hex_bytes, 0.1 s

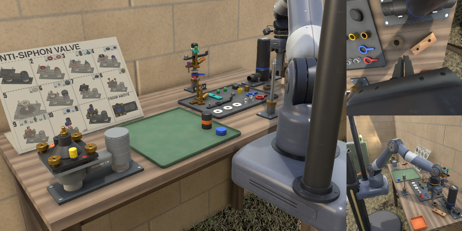R 422 349 1343, 1 100 0, 67 -1 75, 6. Base. Camera 443, -2 37 93, 100 4 0

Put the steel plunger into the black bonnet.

8296D17E4800800800FF5800800800
